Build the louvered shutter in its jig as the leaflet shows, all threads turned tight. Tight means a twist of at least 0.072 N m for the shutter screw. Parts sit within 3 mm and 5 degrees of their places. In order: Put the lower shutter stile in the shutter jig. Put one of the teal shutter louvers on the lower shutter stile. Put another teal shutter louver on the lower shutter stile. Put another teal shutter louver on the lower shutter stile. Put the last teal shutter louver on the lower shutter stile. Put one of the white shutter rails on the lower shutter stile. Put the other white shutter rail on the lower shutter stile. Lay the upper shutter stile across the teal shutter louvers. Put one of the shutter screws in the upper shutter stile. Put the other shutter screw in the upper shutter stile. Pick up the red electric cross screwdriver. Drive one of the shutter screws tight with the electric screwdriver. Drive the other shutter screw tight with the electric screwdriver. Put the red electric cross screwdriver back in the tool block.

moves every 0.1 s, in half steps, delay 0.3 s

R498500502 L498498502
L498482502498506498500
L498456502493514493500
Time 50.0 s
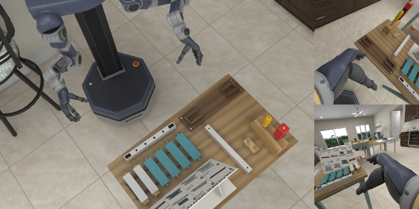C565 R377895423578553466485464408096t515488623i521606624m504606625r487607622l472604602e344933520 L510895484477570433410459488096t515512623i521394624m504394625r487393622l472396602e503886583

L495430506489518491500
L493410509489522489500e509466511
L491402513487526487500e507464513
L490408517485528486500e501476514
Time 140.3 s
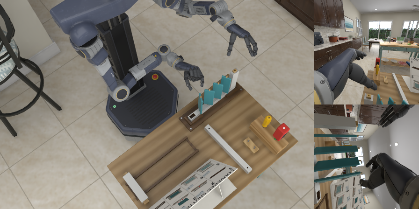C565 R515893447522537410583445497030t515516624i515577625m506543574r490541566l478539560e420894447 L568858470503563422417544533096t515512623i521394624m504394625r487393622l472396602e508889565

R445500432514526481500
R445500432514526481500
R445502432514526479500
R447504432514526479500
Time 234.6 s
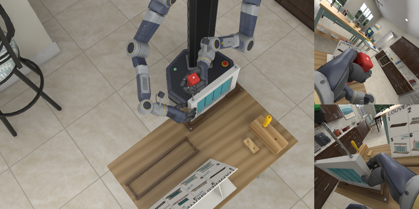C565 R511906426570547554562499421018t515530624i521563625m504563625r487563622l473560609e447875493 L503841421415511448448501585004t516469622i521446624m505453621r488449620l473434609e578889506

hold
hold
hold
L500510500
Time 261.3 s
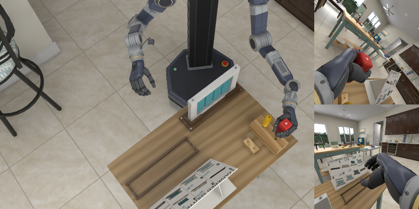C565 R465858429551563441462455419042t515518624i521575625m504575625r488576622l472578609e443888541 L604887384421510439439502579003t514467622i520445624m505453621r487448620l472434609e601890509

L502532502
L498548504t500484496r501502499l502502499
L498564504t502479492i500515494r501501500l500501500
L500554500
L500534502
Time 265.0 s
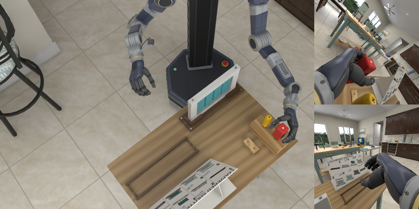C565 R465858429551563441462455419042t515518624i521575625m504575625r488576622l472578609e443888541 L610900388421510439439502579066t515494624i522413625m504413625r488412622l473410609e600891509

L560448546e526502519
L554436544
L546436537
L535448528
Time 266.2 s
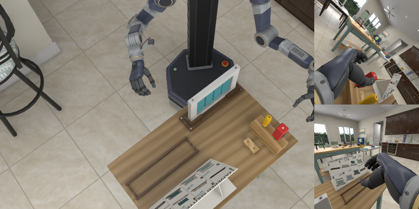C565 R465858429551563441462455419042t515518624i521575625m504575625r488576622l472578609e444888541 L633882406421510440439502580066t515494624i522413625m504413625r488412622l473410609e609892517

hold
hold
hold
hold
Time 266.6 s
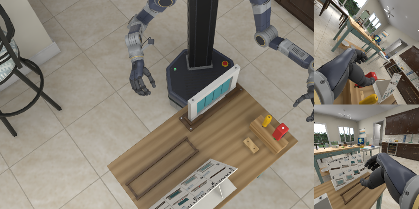C565 R465858429551563441462455419042t515518624i521575625m504575625r488576622l472578609e444888541 L633882406421510440439502580066t515494624i522413625m504413625r488412622l473410609e609892517

done
